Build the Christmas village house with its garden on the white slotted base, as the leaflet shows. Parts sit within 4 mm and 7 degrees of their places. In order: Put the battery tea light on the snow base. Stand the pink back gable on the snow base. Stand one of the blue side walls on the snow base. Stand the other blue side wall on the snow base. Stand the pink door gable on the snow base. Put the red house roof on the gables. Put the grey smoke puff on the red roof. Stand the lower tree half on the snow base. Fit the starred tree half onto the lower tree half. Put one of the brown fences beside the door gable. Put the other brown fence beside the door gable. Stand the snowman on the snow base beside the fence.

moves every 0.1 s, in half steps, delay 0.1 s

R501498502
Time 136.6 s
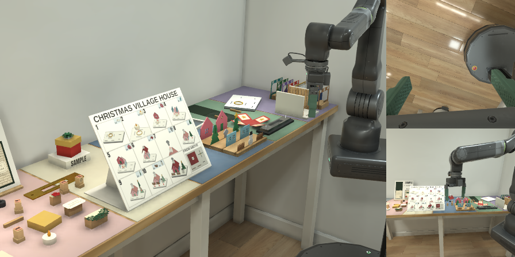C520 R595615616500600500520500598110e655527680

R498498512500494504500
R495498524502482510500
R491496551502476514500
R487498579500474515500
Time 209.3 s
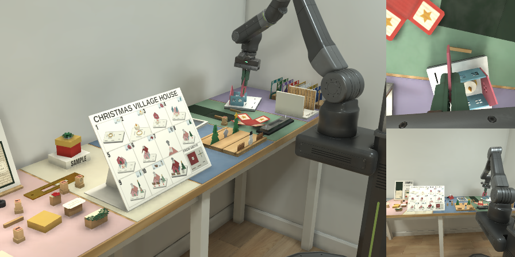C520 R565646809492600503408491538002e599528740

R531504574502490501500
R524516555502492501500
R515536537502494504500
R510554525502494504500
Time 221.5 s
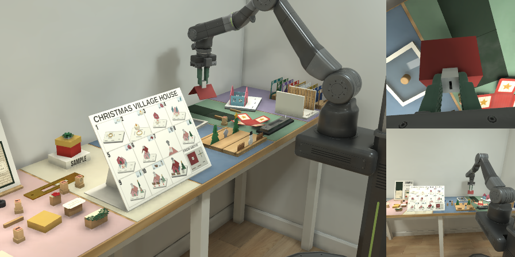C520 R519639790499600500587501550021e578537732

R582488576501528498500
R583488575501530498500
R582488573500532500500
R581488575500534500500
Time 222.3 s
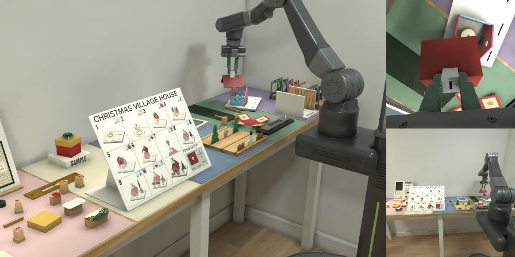C520 R552635822500600500600500504021e592538747

R538498533500536500500
R522504517501530498500
R510510506501524498500
R503506500500514500500
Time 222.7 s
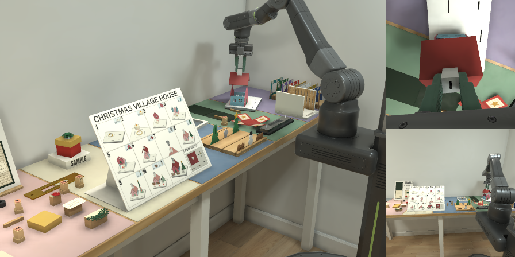C520 R561635830500600500597500478021e595539752

R501500498
hold
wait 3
R498498496
R498498493
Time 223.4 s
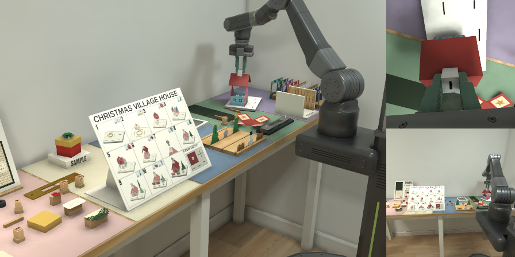C520 R561637830500600499596500472021e595540753

hold
hold
hold
R501516498502500501500
R503536500
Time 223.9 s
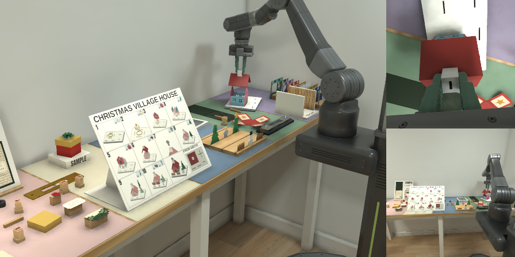C520 R561637830500600500596500472021e595540753

R503548500502500501500
R503552500
R501540498
R500524497
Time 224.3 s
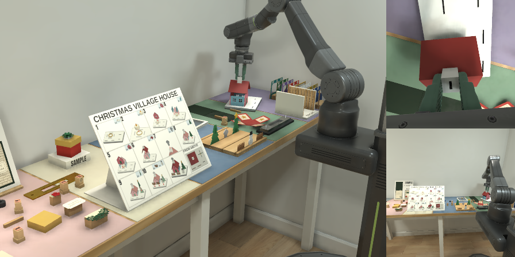C520 R561648830499600500596501472021e593544755

R500512497
R500508497
hold
hold
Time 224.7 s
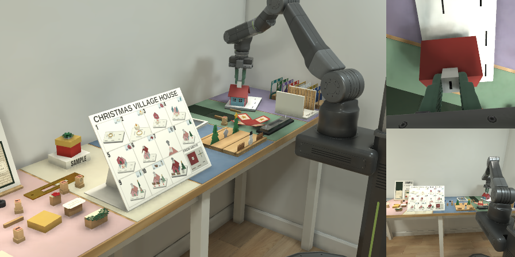C520 R561651830499600500596501472021e593545756

R501500498500500500517
hold
hold
hold
hold
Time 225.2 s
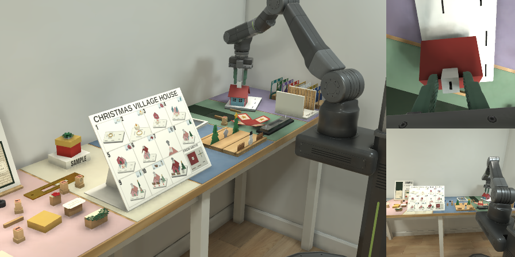C520 R561651830499600500596501472038e593545756

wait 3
R500478497
R500460494
R497460482502504501500
R495474464500508500500
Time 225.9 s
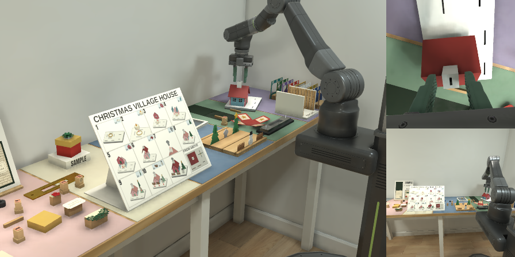C520 R561646830499600500596501471038e594542754

R487488436500510500500
R481498412500512500500
R477502398500510500500
R477504395500508500500
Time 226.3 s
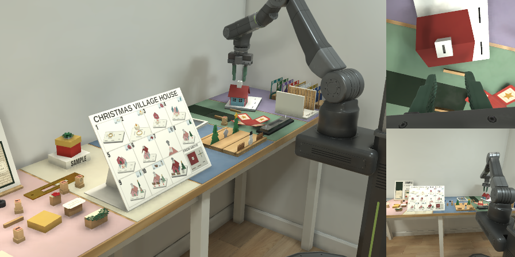C520 R558644814499600501593501464038e593533743

R477504395498508499500
R477504395498508499500
R477504395500506500500
R478504394500506500500
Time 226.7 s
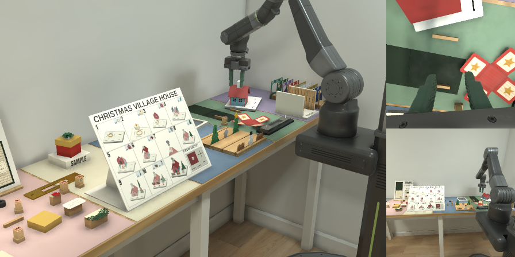C520 R552646791500600501591501458038e592526730

R477504395500506500500
R477504395499506502500
R478504397497506500500
R478504397498506499500
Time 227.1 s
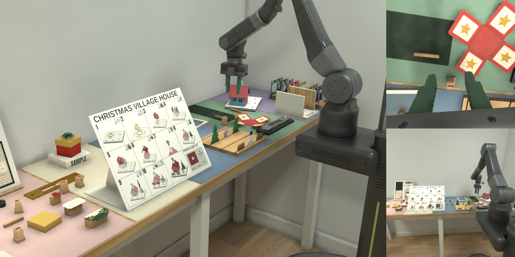C520 R547647768499600501589501454038e591522718

R478504397500506500500
R478504397499506502500
R478504397499508502500
R478508397500508500500
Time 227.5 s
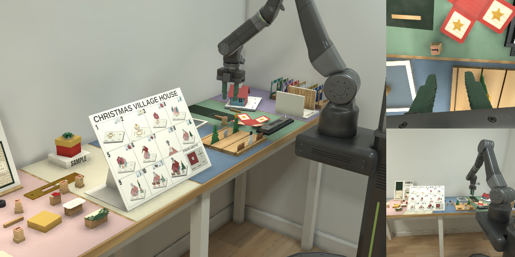C520 R542648748500600501587501450038e590520709

R477514398500508500500
R479522402497508500500
R482536411497508500500
R485548423499510502500
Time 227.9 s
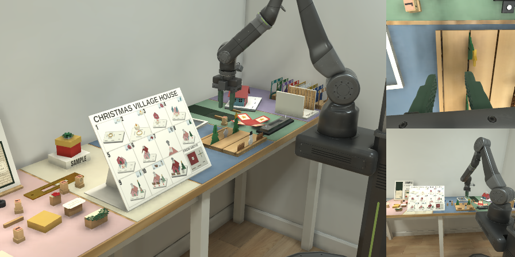C520 R536652724500600500583500444038e585520696

R490546447499510502500
R497538473498508499500
R499520492
hold
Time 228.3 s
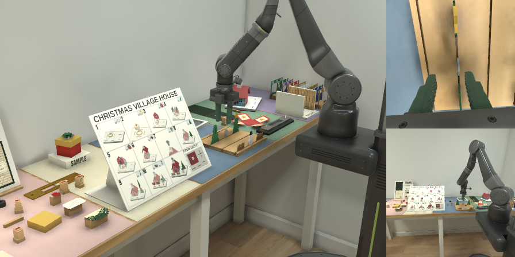C520 R534662714501600500579499439038e578524693

hold
hold
hold
R503498503
R505498504
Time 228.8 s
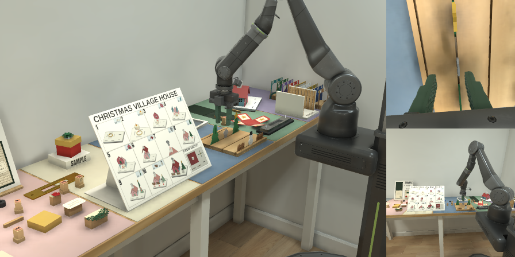C520 R534662714501600500579500439038e578524693

hold
hold
hold
R512518495500500503500
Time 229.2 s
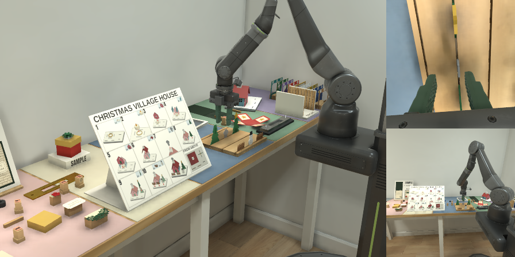C520 R534662714501600500579500439038e579524693

R520536489500500503484
R516540490
R508534497500500500478
R506524500
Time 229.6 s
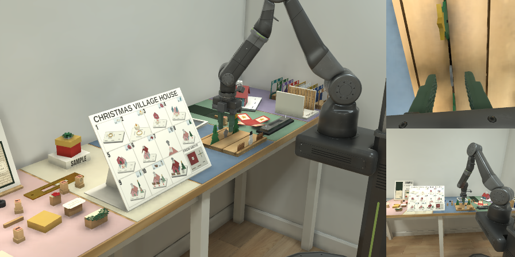C520 R537670712500600500579500439038e574528693

R503514500
R503506500
hold
hold
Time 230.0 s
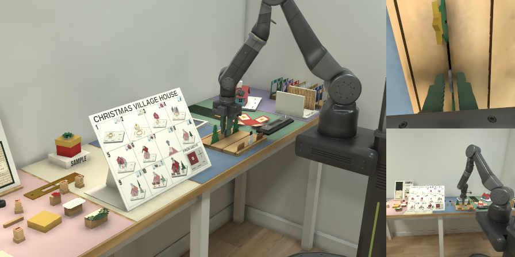C520 R537672712500600500579500439016e572529693

R502498501502500501484
hold
R503498500500500500500
hold
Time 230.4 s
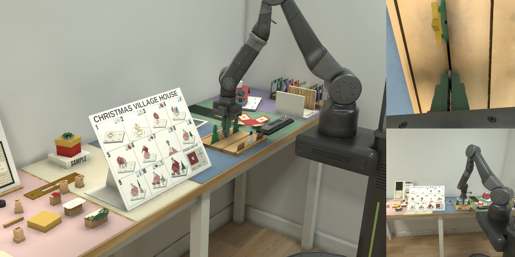C520 R537672712499600500579501439002e572529693

hold
R503480500
R503458503
R505440512500496503500
R508432528500492503500
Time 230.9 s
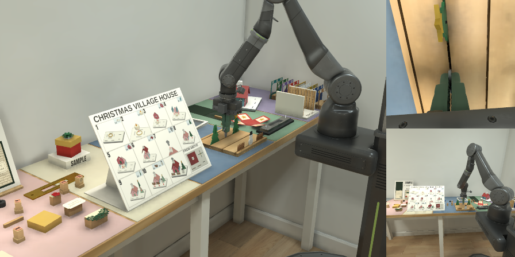C520 R537667713499600500579501439002e576527693

R512432550502490501500
R516438570502490501500
R520454586502492501500
R521470598503492503500
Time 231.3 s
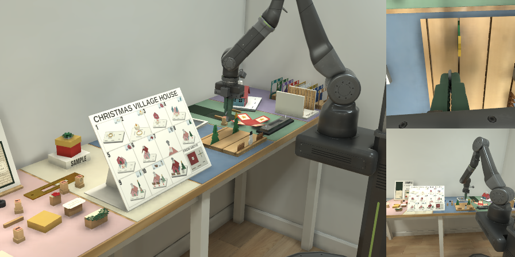C520 R540652725497600501584503445002e590518699

R523480602503492503500
R523484605503492503500
R523486605502494501500
R523486602502494501500
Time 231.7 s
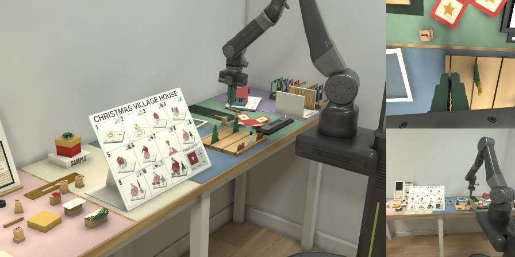C520 R545648748495600502587505451002e593518710

R523486602503494500500
R523486605504494501500
R523488605503494503500
R524488603502494501500
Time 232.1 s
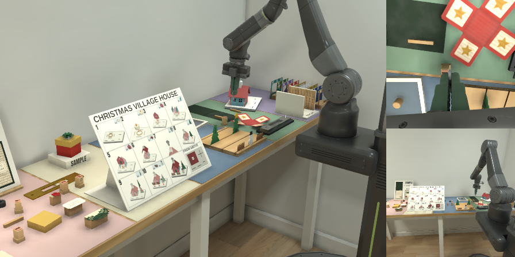C520 R549645771494600503589507455002e595521721

R524486603502494501500
R523486602502494501500
R523486602502492501500
R523486602503492503500
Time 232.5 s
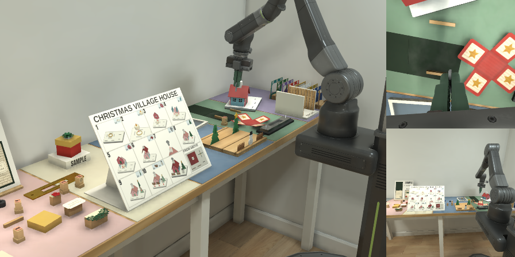C520 R554642792493600503591508458002e596524730

R523484602503492503500
R521482601503492503500
R521484598502492504500
R521486589502490504500
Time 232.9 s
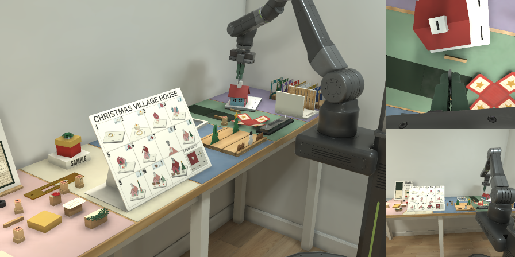C520 R559639818490599503593510465002e598532745

R514496563503490503500
R507506535502492501500
R502506513
R500502500502498501500
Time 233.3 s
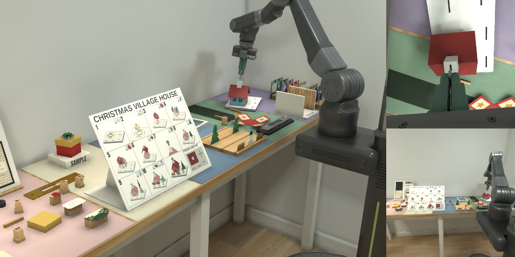C520 R562639830489599503595512471002e599537751

hold
hold
hold
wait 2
R500498494
